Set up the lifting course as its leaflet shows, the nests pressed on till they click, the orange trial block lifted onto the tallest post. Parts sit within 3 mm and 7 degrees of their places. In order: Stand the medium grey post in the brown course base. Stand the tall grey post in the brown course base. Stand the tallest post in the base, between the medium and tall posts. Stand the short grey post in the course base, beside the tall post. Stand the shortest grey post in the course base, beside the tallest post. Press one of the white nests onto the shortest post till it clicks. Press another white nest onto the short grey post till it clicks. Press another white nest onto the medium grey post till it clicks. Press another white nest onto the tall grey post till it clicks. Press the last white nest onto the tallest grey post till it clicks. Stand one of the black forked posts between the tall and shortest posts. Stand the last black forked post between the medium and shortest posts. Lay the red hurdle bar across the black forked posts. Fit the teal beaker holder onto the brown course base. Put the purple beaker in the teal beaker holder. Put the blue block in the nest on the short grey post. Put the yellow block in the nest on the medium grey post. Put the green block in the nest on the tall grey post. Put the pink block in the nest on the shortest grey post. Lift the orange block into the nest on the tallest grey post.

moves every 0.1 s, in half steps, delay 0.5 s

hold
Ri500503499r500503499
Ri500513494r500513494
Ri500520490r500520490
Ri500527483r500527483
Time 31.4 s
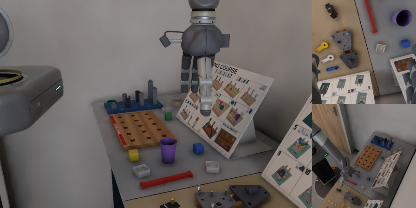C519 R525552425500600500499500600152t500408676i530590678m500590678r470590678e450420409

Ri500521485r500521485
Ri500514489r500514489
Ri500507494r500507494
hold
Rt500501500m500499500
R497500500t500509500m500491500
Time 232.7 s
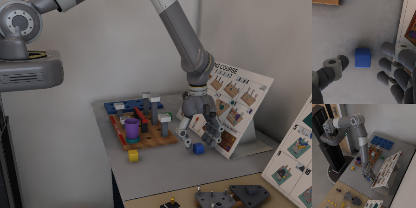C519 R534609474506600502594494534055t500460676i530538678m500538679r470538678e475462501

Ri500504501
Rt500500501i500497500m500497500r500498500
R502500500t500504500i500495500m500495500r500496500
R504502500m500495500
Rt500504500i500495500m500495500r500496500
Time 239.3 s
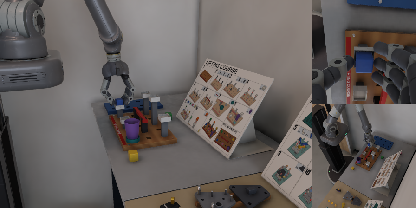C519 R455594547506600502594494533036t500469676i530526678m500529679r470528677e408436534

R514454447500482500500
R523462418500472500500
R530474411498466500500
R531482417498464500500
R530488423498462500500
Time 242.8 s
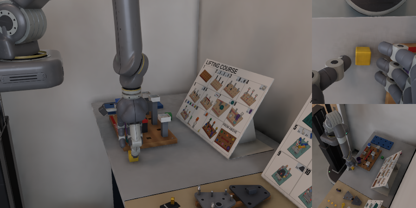C519 R477607461498600506474494596044t500465675i530532678m500532678r470532678e464439458

R500498500
Rt500503501i500495500m500495500r500495500
R500502500t500510501i500494500
R500504500i500494500m500495500r500495500
Rt500506500i500494500m500495500r500495500
Rt500504500m500495500r500495500
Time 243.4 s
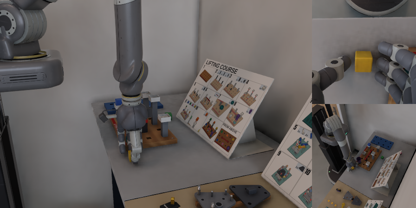C519 R477611461499600506474494596044t500465675i530532678m500532678r470532678e468444454

Rt500506498i500497499m500497499r500497499
Rt500511496i500495498m500495498r500496498
hold
Rt500507498m500493498
Rt500504499r500499500
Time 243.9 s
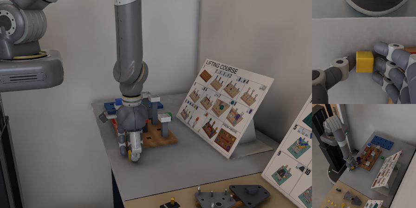C519 R477612461499600506474494596029t500474676i530525679m500526678r470526678e468444454

hold
R500498500
R500484500
R500466500t500503499i500501500m500493498
R503444506r500501501
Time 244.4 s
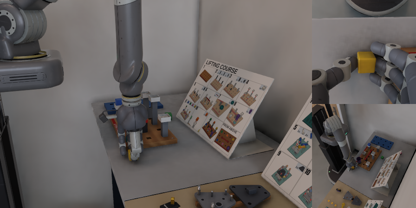C519 R477612461499600506474494596026t500478675i530520677m500527678r470521676e468444454

R510430515i500501501
R526426535500498500500t500503500e446446575
R538430554e449456579
R547440565498496502500m500494499e459470578
R553452572t500503499m500495499e470484571
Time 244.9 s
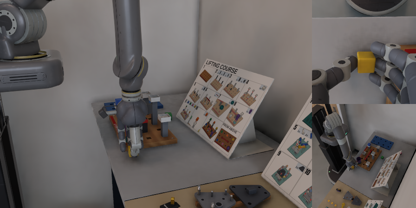C519 R477607461499600506475494597026t500478675i530520677m500527678r470521677e466441456

R556462575500496502500t500502499m500496499e481496562
R560468577t500501499i500501500m500496499r500501500
R558478579500498500500
R554488574
R542502557500498500500
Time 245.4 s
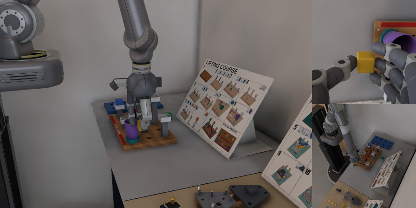C519 R486588474499600506472494596026t500477676i530521678m500526678r470522678e452428474

R528514537t500503499m500495499r500499500
R514512518t500504499i500499500m500494499
hold
hold
Rm500496499
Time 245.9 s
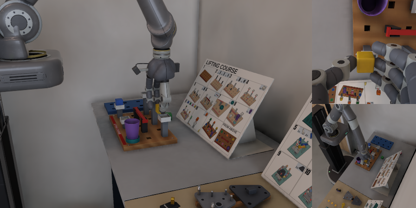C519 R502582494498600505470494595027t500476676i530521678m500526678r470523678e449429489

Rt500502500i500501500r500501500
R500506498504500502500
R500512496506500503500m500497499
R500516496504502502500t500502499
R500516498
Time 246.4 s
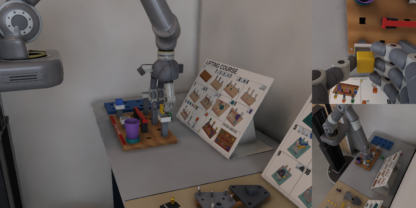C519 R504584498498600505470494595026t500476676i530521678m500526678r470522678e452432492

R500514500t500501499i500501500r500501500
R500514500
Rt500503499i500499500m500496499r500499500
R498502500t500505499m500495499
Rt500507498i500497499m500494498r500497499
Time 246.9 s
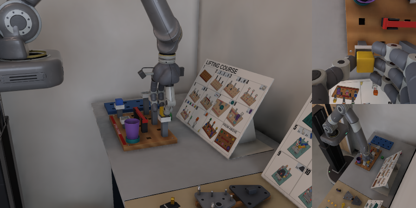C519 R504586497496600508471491595027t500476676i530522678m500526678r470523678e455433490

Rt500506499
Rt500503499i500499500m500496499r500499500
R500502500t500501500i500501501m500498500r500501501
Rt500498500i500502501m500501500r500502501
Rt500497500i500503500m500502500r500503500
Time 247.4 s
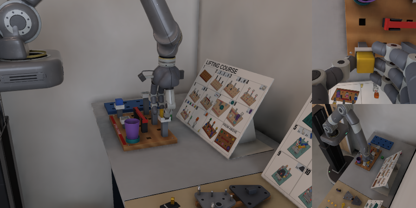C519 R504589497496600508471491595026t500477676i530521678m500526678r470522678e457434490

R500500500t500496500i500505500m500503500r500505500
Rt500495500i500506500m500504500r500506500
Rt500491500i500509500m500506500r500508500
Rm500503499
Ri500505500
R500496500
R500480500
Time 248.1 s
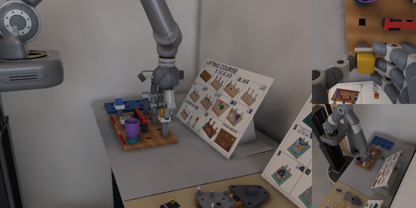C519 R504589497496600508471491595031t500475676i530523678m500529679r470524678e457435490

R504464504t500499500
R522468520500502498500
R544480541e497506530
R552498560498504498500
R550508574500506496500
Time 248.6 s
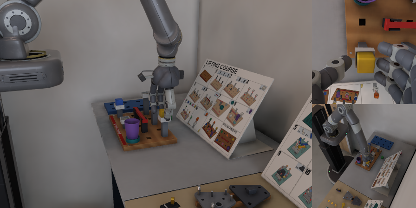C519 R504588497496600508471491595043t500466676i530532678m500533678r470532678e457434490

R540516581501508494500
R531520586501508492500
R518526592501508490500
R504530593501508490500
R488532589501508492500e485526565
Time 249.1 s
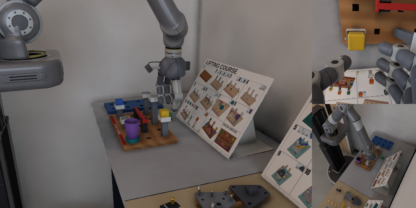C519 R512582506498600508472492596044t500465676i530532678m500533678r470532678e454434495

R477532586501508492500
R465534581501506494500
R462536570501504494500
R468534551500504496500
R474528531500502498500
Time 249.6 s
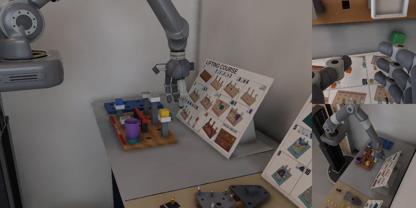C519 R519589530505600508479493598044t500465676i530532678m500533678r470532678e456442509

R489516513
R496506502500500498500
hold
R500498500
R500500500
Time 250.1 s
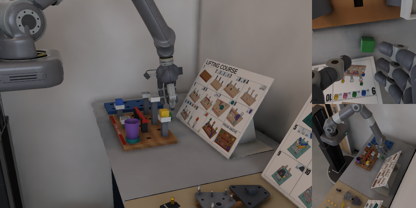C519 R511598550510599507485494599044t500465676i530532678m500533678r470532678e450449524

R500514500
R500530498500502500500
R502538498
R502538500500502500500
R498530500
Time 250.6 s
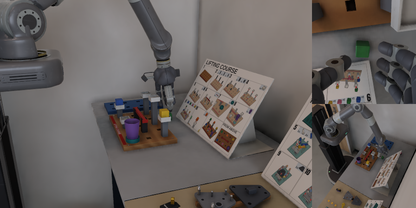C519 R510600551511599507485494599044t500465676i530532678m500533678r470532678e450450526

R498522500
R500510500502500500500
hold
hold
hold
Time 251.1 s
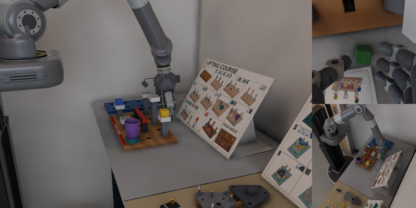C519 R510608551511599507487495599044t500465676i530532678m500533678r470532678e453455528

R500502500t500504500i500496500m500497500r500497500
R500504500t500510500i500490500m500490500r500490500
R500504500t500507499i500497500m500497500r500497500
Rt500502500i500498500m500499500r500499500
Rt500501500m500499500r500500501
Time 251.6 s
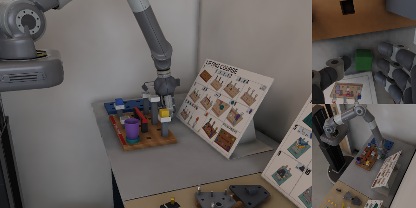C519 R510611551511599508487494599044t500465676i530532678m500533678r470532678e455457527

Rt500511497i500493499m500493499r500493499
Rt500502500i500497500m500498500r500497500
Ri500499500
Rt500506498i500498499m500495499r500497499
Rt500515495i500494498m500491498r500493498
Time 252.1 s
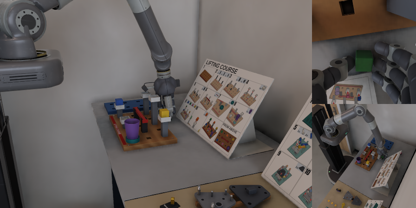C519 R510611551511599508487494599032t500472675i530527678m500528678r470527678e456458527

R500496500t500516494i500493498m500491497r500492498
R500482500i500494499m500488497
R500466500t500509497m500488497
R498442498t500505499i500500501m500488497
R498422498t500502500i500502501m500489498r500502501e457450491
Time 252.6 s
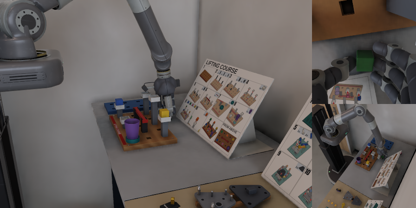C519 R510611551511599508487494599028t500475675i530523677m500526678r470523678e456458527

R490408501500494500500t500500501i500503501m500491498r500503501
R475406507498490502500t500500501i500504501m500492498r500504501
R455414509498486502500t500499500i500504501m500494498
R434428513498484500500r500503501
R420448515500484500500i500502501
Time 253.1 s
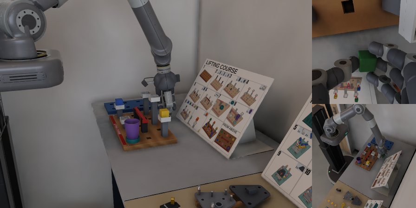C519 R509604551511599508487494599025t500480674i530516676m500529679r470516676e452452526

R416468517500486502500t500501500
R432494515498490502500t500503499m500495499
R455512511i500499499
R477512506500498502500t500504499
hold
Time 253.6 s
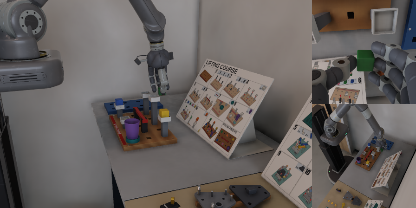C519 R500580553511599509477494597027t500476676i530520677m500526678r470520677e436435520

hold
R500500500
hold
hold
R498504498502496502500t500502500i500501501e504502502
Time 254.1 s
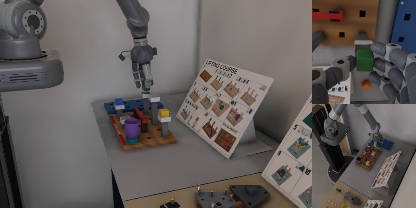C519 R485578557510599509469494595026t500476676i530521677m500525678r470521677e428430518

R498510498e512504499
R500514498502498502500t500503499e516506498
R500514498t500503499m500496499e512508501
R500514500t500502499
R500514500t500501500
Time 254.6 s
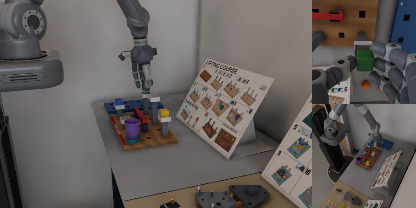C519 R485578557509599510469494595026t500476676i530520677m500526678r470521677e428430518

R500510500i500501500m500497500
hold
hold
Rm500498499
R500502500t500501500m500499500
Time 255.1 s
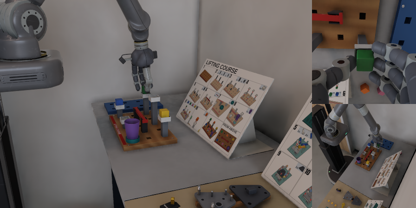C519 R484582556507599511467492594026t500476676i530521678m500525678r470521677e431432519

Rt500499500m500501500r500501500
R500500498t500498500i500502500m500502500r500503500
Rt500496500i500504500m500504500r500504500
Rt500495500i500505500m500505500r500505500
Rt500492500i500508500m500506500r500509500
Ri500507500m500503499
R500496502
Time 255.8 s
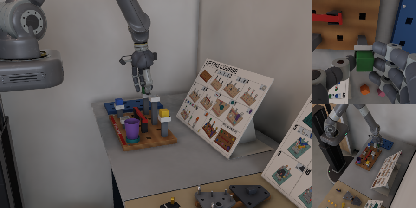C519 R484583556507599511467492594028t500475676i530522678m500526679r470521677e432433519

R502478502
R507460507
R527470525500506500500
R551492548500512500500
R570510562498516500500
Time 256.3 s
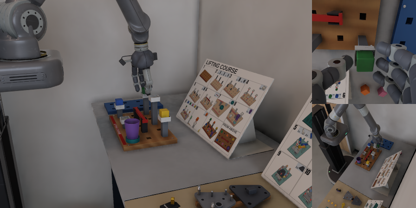C519 R484583556507599511467492594042t500467676i530530678m500532678r470530678e432433519

R575520568498520500500e521560563
R577524569500524498500e523570567
R577528569500526498500
R577532569500528498500
R577534567500528498500
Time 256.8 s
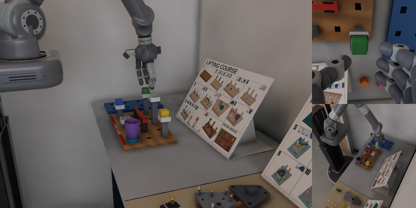C519 R490577562508599511472492596044t500465676i530532678m500532678r470532678e431433521

R575536567500526498500
R575538567500526496500
R570540562502522496500
R562540555502518498500
R554540544502514498500
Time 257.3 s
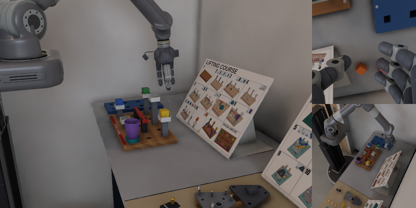C519 R512584581510599507494494600044t500465676i530532678m500532678r470532678e438453538

R539538530502510498500
R522528518
hold
hold
hold
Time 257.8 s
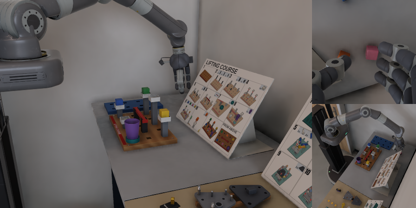C519 R531594598512599503517495598044t500465676i530532678m500532678r470532678e449482546

R502502500
R502514500
R500528498
R500538498
R500540498
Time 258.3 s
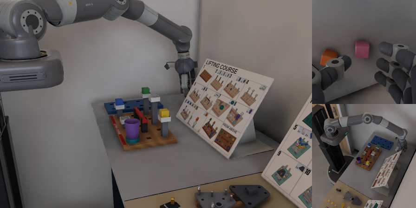C519 R536600603513599503521494598044t500465676i530532678m500532678r470532678e454494546

R500532500
R500522500
R500512500
hold
hold
